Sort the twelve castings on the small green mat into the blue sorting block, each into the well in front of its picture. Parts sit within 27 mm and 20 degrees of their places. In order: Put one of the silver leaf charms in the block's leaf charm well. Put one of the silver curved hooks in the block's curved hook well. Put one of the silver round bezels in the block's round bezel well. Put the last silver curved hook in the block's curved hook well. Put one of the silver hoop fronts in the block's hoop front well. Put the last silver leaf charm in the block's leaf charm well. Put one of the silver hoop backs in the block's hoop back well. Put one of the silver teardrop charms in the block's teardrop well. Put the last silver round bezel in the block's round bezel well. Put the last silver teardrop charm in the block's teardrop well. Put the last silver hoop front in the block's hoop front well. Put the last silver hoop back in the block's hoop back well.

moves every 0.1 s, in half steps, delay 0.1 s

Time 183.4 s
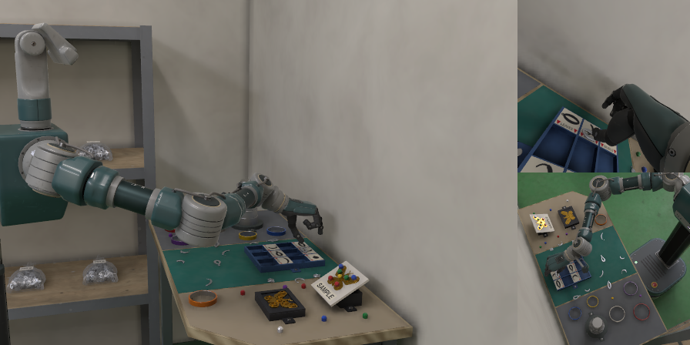C513 R537628623531595509591468528029t515517624i515577626m506544574r490540566l479539559e468589534

R483486495495500517500
hold
R496498499
hold
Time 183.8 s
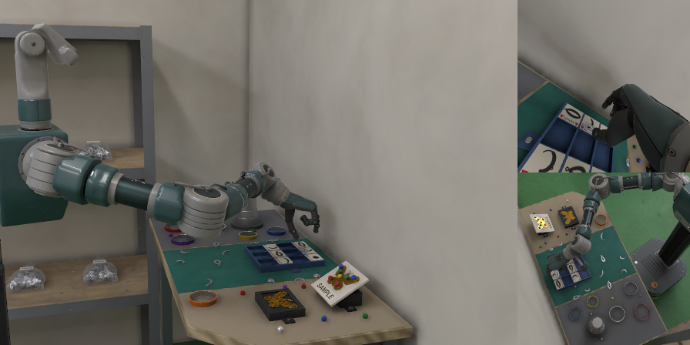C513 R534626622521598506593478528029t515517624i515577626m506544574r490540566l479539559e469585535

R498500499501500498500
R500508500503500490500
R502518499505500481500
R502524499507500475500
R500524500507500473500
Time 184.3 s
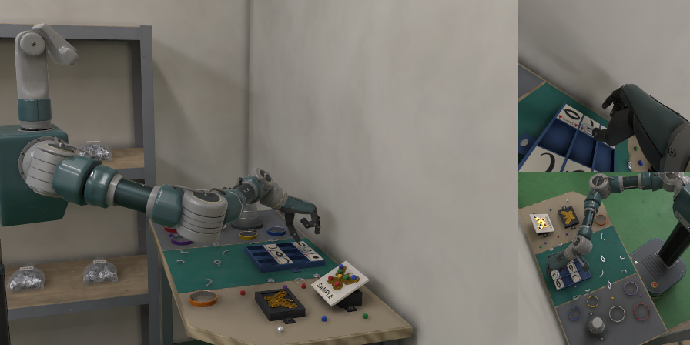C513 R535628622527596508592471528029t515517624i515577626m506544574r490540566l479539559e469587533

R498520501507500475500
R498516501506500479500
R498510501506500487500
R498506501502500492500
